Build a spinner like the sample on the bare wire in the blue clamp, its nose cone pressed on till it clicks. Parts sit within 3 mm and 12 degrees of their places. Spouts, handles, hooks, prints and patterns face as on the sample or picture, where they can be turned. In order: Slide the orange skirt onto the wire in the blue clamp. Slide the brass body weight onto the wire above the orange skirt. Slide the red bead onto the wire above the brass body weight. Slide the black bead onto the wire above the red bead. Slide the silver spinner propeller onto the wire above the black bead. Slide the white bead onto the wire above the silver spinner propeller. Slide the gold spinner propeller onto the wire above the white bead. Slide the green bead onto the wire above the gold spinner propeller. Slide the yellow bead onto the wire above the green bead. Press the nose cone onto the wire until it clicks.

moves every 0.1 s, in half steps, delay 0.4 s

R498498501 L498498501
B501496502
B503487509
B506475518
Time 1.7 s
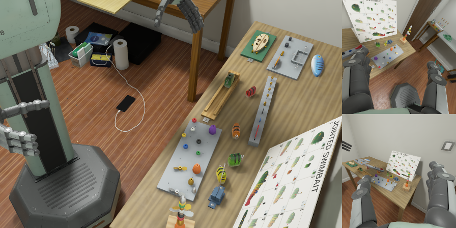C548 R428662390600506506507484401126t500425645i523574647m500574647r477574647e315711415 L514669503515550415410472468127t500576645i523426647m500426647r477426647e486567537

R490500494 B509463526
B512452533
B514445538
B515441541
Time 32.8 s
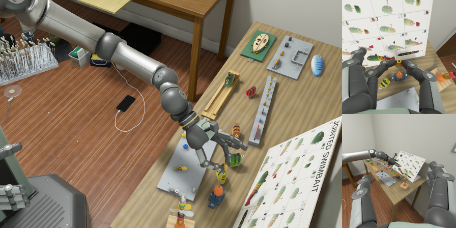C548 R425662357593506535536484408126t500425645i523574647m500574647r477574647e310710347 L546720399562557446431508428012t500516644i523423645m500486646r477413641e455691500

L498556501e492512488
L498548501
L498538501
L498526501
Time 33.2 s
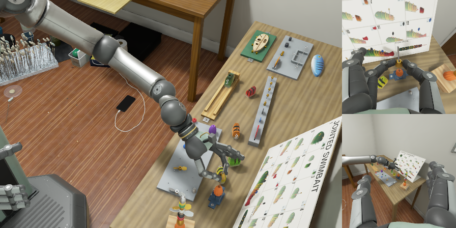C548 R425662357593506535536484408126t500425645i523574647m500574647r477574647e310710347 L546733399562557446431508428012t500516644i523423645m500487646r477413641e453694500

L498516499
L498508501
hold
L498498501
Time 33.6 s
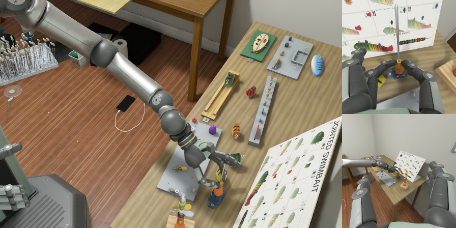C548 R426662357593506535536484408126t500425645i523574647m500574647r477574647e310710347 L546743399562557446431508428012t500516644i523423645m500487646r477413641e451696498

hold
Lt500491497m500513495
Lt500497499m500505498
Lt500501500m500499500
hold
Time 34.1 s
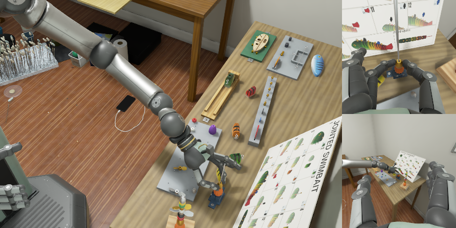C548 R425662357593506535536484408126t500425645i523574647m500574647r477574647e310710347 L546745399563556446431508428012t500516644i523423645m500486646r477413641e450697497

Lt500501500
Lt500501500m500500499
Lt500503500m500498500
Lt500508500i500492496m500493500r500495497
Li500486493m500493500r500492494
Lt500505500i500486492m500495500
Li500487491r500492494
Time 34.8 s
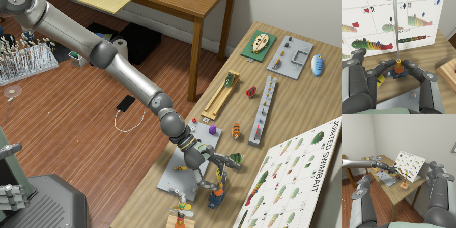C548 R425662357593506535536484408126t500425645i523574647m500574647r477574647e310710347 L546745399563556446431508428016t500518645i523423645m500484646r477413641e450697497

Li500488491r500491493
L495496503
L485494512
L470492527i500497498r500498498
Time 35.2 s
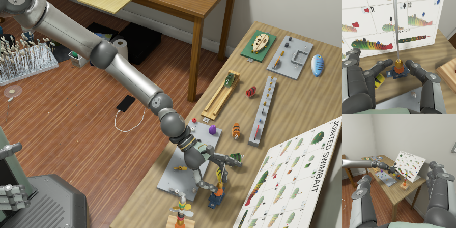C548 R425662357593506535536484408126t500425645i523574647m500574647r477574647e310710347 L546745399563556446431508428030t500525645i523409638m500477646r477406636e450697497

L457492549
L451492571498498501500i500499499e474496580
L454494589499494502500r500498498e471488591
L463496599499490502500e468482589
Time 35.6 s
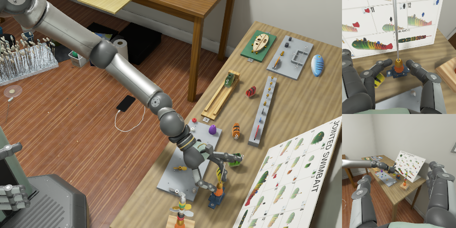C548 R426662357593506535536484408126t500425645i523574647m500574647r477574647e310710347 L545745400563556446431508428030t500525645i523400631m500477646r477399630e450697499

L468500604499488502500i500497497r500497497e466476588
L473502607497488503500
L479502605496488501500
L484504608498486501500
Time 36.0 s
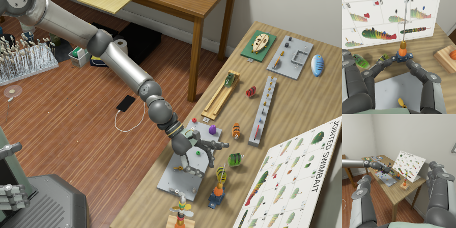C548 R425662357593506535536484408126t500425645i523574647m500574647r477574647e310710347 L536743414563557447433507427030t500525645i523399631m500477646r477400631e444697515

L490506608499486502500e475454567
L496506607497486503500i500497497e481450559
L502508605497486503500
L505512604499488502500
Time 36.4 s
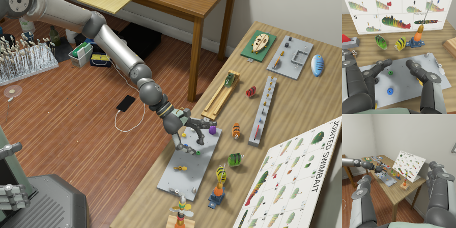C548 R426662357593506535536484408126t500425645i523574647m500574647r477574647e310710347 L530744437567557452439504421031t500525645i523399631m500477646r477400631e436690534

L510514597499488502500e475480530
L510520582499490502500e469502517
L506528552
L502530524500496500500
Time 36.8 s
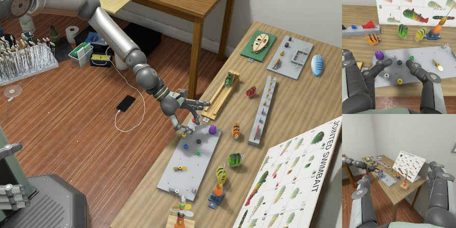C548 R426662357593506535536484408126t500425645i523574647m500574647r477574647e310710347 L529746461570558458448501415031t500525645i523399631m500477646r477400631e431680547

L500518506
L498504501
hold
hold
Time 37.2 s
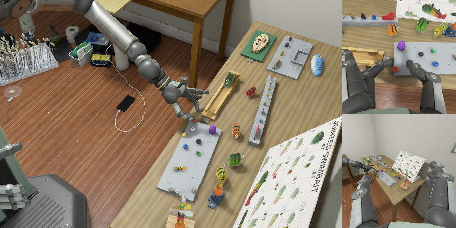C548 R426662357593506535536484408126t500425645i523574647m500574647r477574647e310711347 L531751479572558462454500411031t500525645i523399631m500477646r477400631e425678552

hold
hold
L496508501
L496520501
L496526501
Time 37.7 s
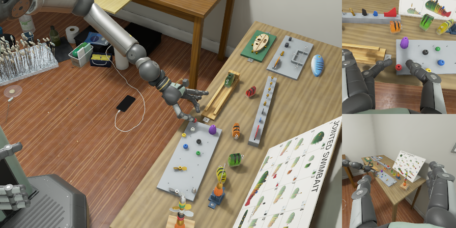C548 R426662357593506535536484408126t500425645i523574647m500574647r477574647e310711347 L531753480572558463455500411031t500525645i523399631m500477646r477400631e425680551

L498524501
L498518501
L498514499
hold
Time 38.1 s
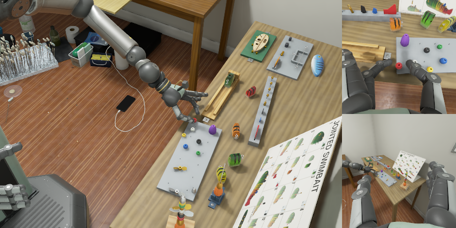C548 R426662357593506535536484408126t500425645i523574647m500574647r477574647e310711347 L531757480572559463455500411031t500525645i523399631m500477646r477400631e424682550

L498500501
Lm500500501
hold
Lt500499500i500498498r500498498
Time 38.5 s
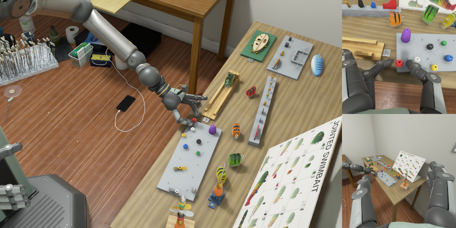C548 R426662357593506535536484408126t500425645i523574647m500574647r477574647e310711347 L531761480572558463455500411030t500525645i523399631m500477646r477400631e424685548

Lt500496500m500504500
Lm500506500
Lt500496500
Lt500495500m500506500
Lt500495500m500506500
Lt500494500m500506500
Lt500494500m500506500
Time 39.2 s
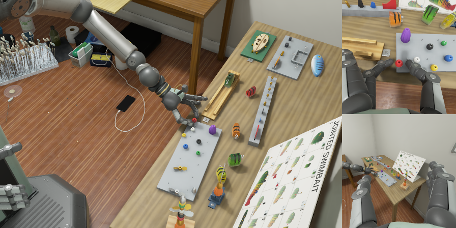C548 R425662357593506535536484408126t500425645i523574647m500574647r477574647e310711347 L531761479572558463455499411026t500524645i523400632m500481647r477400632e424685548

Lt500494500m500506500
Lt500497499m500503499
Lt500492497i500499499m500509496r500498498
Lt500487495i500502502m500516492r500502501
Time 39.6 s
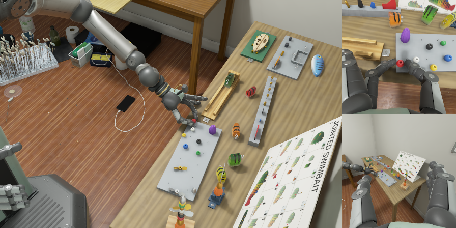C548 R425662357593506535536484408126t500425645i523574647m500574647r477574647e310711347 L531761479572558463455499411016t500521646i523400632m500488647r477400632e424685548

L501498502t500484494i500505504m500519491r500505504
L499484502i500506505m500518491r500506504
L498466501i500506505m500518491r500504503
L499442490t500489496i500506504m500513494r500502502e511468518
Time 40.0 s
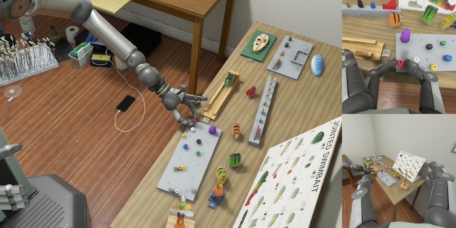C548 R425662357593506535536484408126t500425645i523574647m500574647r477574647e310711347 L531760479572558463455499411014t500521646i523401632m500490647r477401632e424685548

L502428477t500493498m500508497e519464516
L507426450e525480500
L511432427500502500500e521514478
L514440413500504500500i500496497r500501501e520538459
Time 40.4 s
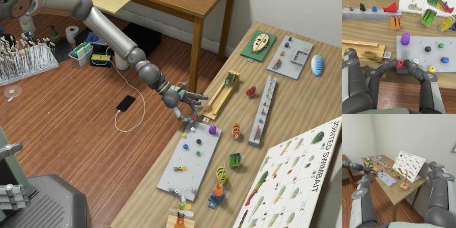C548 R426662357593506535536484408126t500425645i523574647m500574647r477574647e310711347 L531756480572559463455499411012t500519645i523407637m500490646r477411640e424683549

L513444411
L513444410500504500500
L515442409500504500500r500499499
L515444409500504500500e533544429
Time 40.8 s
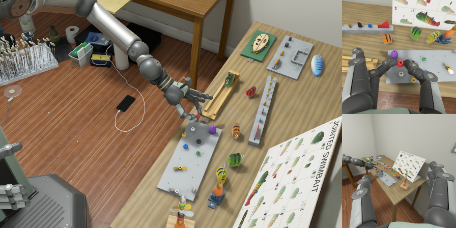C548 R426662357593506535536484408126t500425645i523574647m500574647r477574647e310710347 L534741467572558463454500411013t500520645i523415643m500489647r477410639e428680549

L513446410500504500500e531544421
L513446410500506500500r500502501
L515444411r500504502e539526415
L514446413500504500500e533528406
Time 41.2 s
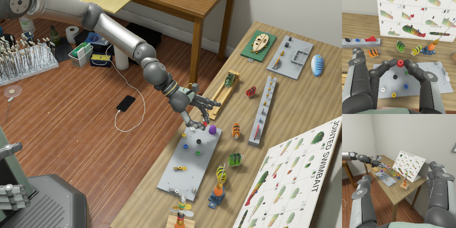C548 R426662357593506535536484408126t500425645i523574647m500574647r477574647e310710347 L537730448571559461452500412013t500519645i523415643m500489647r477411640e435687538

L512446408498504501500r500504502
L515448409498504501500r500504502
L515456409500504500500
L513472418r500504502
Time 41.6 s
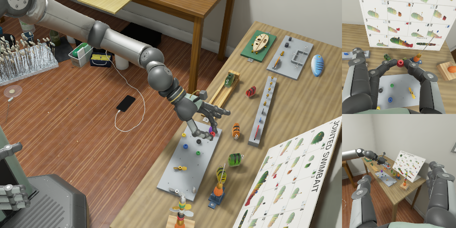C548 R426662357593506535536484408126t500425645i523574647m500574647r477574647e310711347 L541717425569559458448500414013t500519645i523415643m500489647r477414641e445696516

L510490431
L504508455499502498500
L501518481
L499512498
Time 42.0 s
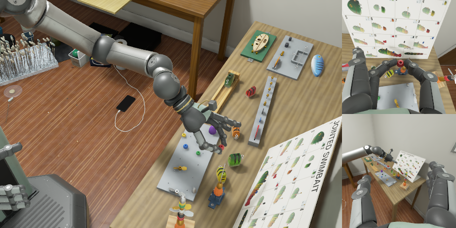C548 R426662357593506535536484408126t500425645i523574647m500574647r477574647e310710347 L545708406568559456446500416013t500519645i523415643m500489647r477418643e452695498

L498504501
hold
hold
L501502504
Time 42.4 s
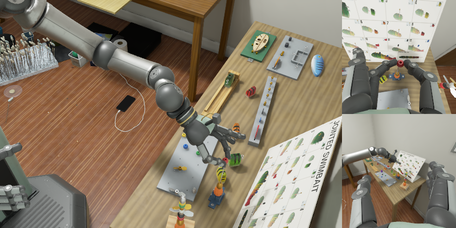C548 R425662357593506535536484408126t500425645i523574647m500574647r477574647e310711347 L546711399568558456446500416013t500519645i523415643m500489647r477419644e453695494

L502508506
L500510506
L499512504
L499514502e502496501
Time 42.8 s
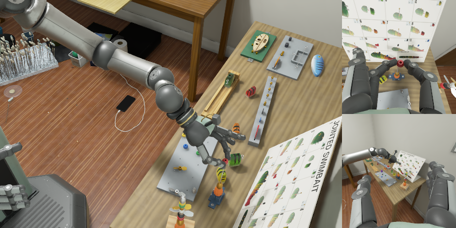C548 R425662357593506535536484408126t500425645i523574647m500574647r477574647e310710347 L546711399568558456445500416013t500519645i523415643m500489647r477419644e453695494

L498520501e501498502
L498530501e499502502
L498542501
L498548501
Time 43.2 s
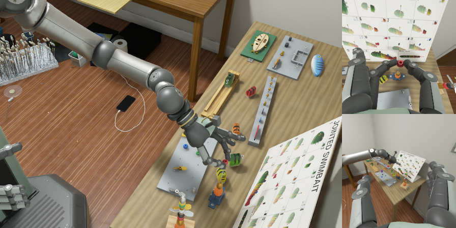C548 R425662357593506535536484408126t500425645i523574647m500574647r477574647e310710347 L547714400568558456446500416013t500519645i523415643m500489647r477419644e453695494

L498554501
L498558501
L498556501
L498546501e497504495
